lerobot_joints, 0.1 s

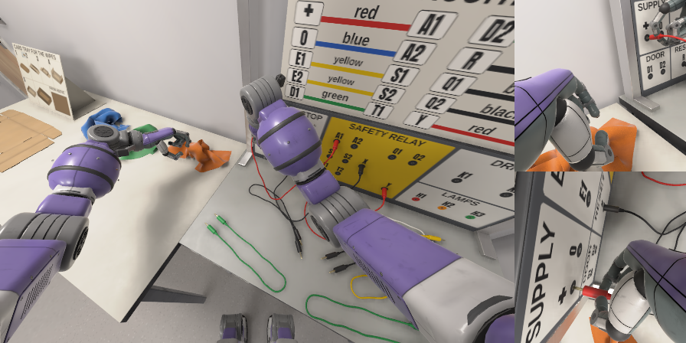R joints 63 -3 -32 87 9 -104 172, 602 6 989, 73 41 -54, -29 -53 -80, 1, tips 17 37 105, 18 59 107, 6 46 62, -10 44 55. L joints 56 35 -13 55 97 -70 -53, 580 258 915, 3 -55 -84, -76 53 -38, 11, tips 17 -29 107, 17 -66 108, 7 -44 74, -10 -40 66. Torso joints 478. Base. Head 0 52. Camera 137 0 1361, 62 0 -79, 0 -100 0
{"right_j1.pos": 63.0, "right_j2.pos": -2.6, "right_j3.pos": -32.3, "right_j4.pos": 86.8, "right_j5.pos": 8.7, "right_j6.pos": -103.7, "right_j7.pos": 171.8, "right_grip.pos": 1, "right_thumb_x.pos": 16.9, "right_thumb_y.pos": 36.8, "right_thumb_z.pos": 105.4, "right_index_x.pos": 18.3, "right_index_y.pos": 58.8, "right_index_z.pos": 107.2, "right_middle_x.pos": 6.5, "right_middle_y.pos": 45.8, "right_middle_z.pos": 62.2, "right_ring_x.pos": -10.2, "right_ring_y.pos": 43.9, "right_ring_z.pos": 55.1, "left_j1.pos": 55.9, "left_j2.pos": 34.7, "left_j3.pos": -13.1, "left_j4.pos": 55.5, "left_j5.pos": 97.4, "left_j6.pos": -70.1, "left_j7.pos": -52.8, "left_grip.pos": 12, "left_thumb_x.pos": 16.9, "left_thumb_y.pos": -28.7, "left_thumb_z.pos": 106.5, "left_index_x.pos": 17.4, "left_index_y.pos": -66.1, "left_index_z.pos": 108.3, "left_middle_x.pos": 6.6, "left_middle_y.pos": -43.9, "left_middle_z.pos": 74.0, "left_ring_x.pos": -9.9, "left_ring_y.pos": -40.1, "left_ring_z.pos": 65.9, "t1.pos": 478.4, "forward.pos": 0.0, "left.pos": 0.0, "turn_left.pos": 0.0, "pan.pos": 0.0, "tilt.pos": 52.0}

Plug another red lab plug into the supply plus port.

{"right_j1.pos": 63.7, "right_j2.pos": -1.8, "right_j3.pos": -33.0, "right_j4.pos": 86.4, "right_j5.pos": 9.9, "right_j6.pos": -103.3, "right_j7.pos": 172.4, "right_grip.pos": 1, "right_thumb_x.pos": 18.8, "right_thumb_y.pos": 44.8, "right_thumb_z.pos": 101.1, "right_index_x.pos": 19.5, "right_index_y.pos": 50.9, "right_index_z.pos": 103.0, "right_middle_x.pos": 6.5, "right_middle_y.pos": 45.8, "right_middle_z.pos": 61.8, "right_ring_x.pos": -10.2, "right_ring_y.pos": 44.0, "right_ring_z.pos": 55.1, "left_j1.pos": 56.0, "left_j2.pos": 34.7, "left_j3.pos": -13.1, "left_j4.pos": 55.6, "left_j5.pos": 97.4, "left_j6.pos": -70.1, "left_j7.pos": -52.6, "left_grip.pos": 12, "left_thumb_x.pos": 16.5, "left_thumb_y.pos": -28.4, "left_thumb_z.pos": 106.5, "left_index_x.pos": 17.4, "left_index_y.pos": -66.1, "left_index_z.pos": 108.3, "left_middle_x.pos": 6.6, "left_middle_y.pos": -43.8, "left_middle_z.pos": 73.6, "left_ring_x.pos": -9.9, "left_ring_y.pos": -40.1, "left_ring_z.pos": 65.7, "t1.pos": 477.9, "forward.pos": 0.0, "left.pos": 0.0, "turn_left.pos": 0.0, "pan.pos": 0.0, "tilt.pos": 52.0}
